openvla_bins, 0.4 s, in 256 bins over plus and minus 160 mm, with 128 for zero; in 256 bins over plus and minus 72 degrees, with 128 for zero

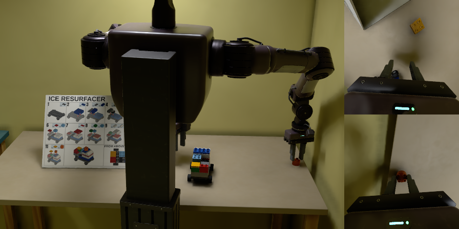R 514 176 1806, 0 93 36, -97 9 -23, 29. L 28 128 1805, 0 93 36, 55 -30 78, 45. Base. Camera 852, 0 -93 -36

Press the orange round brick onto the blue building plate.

128 130 129 128 128 128 0 128 128 128 128 128 128 104 128 128 128
